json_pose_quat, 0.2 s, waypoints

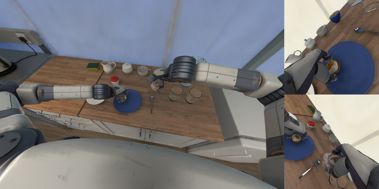R 462 -11 190, 0 0 -100, 88 47 1, 38, tips 15 20 125, 24 73 125, 6 73 125, -10 40 66, -21 39 60. L 442 207 35, 0 0 -100, -97 25 0, 36, tips 15 -19 124, 24 -72 125, 7 -69 125, -10 -41 61, -22 -41 55. Base. Camera 120 13 592, 56 10 -83, 17 -98 0
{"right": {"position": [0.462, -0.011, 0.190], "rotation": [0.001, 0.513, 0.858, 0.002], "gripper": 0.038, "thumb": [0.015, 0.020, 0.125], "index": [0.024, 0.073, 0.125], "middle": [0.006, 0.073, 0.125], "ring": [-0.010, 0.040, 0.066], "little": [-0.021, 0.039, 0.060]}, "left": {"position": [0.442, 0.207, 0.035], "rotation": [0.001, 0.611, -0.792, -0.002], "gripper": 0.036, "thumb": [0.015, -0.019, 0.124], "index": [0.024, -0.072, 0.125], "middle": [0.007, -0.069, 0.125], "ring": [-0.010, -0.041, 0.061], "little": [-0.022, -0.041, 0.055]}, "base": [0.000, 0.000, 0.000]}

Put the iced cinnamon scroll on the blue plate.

{"right": {"position": [0.461, -0.012, 0.190], "gripper": 0.036, "thumb": [0.015, 0.022, 0.124], "index": [0.023, 0.073, 0.125], "ring": [-0.010, 0.041, 0.066], "little": [-0.021, 0.039, 0.059]}, "left": {"position": [0.442, 0.207, 0.025], "rotation": [0.000, 0.611, -0.792, -0.001], "gripper": 0.022, "thumb": [0.015, -0.023, 0.123], "index": [0.024, -0.070, 0.125], "middle": [0.007, -0.067, 0.125], "ring": [-0.010, -0.040, 0.061], "little": [-0.021, -0.040, 0.055]}}
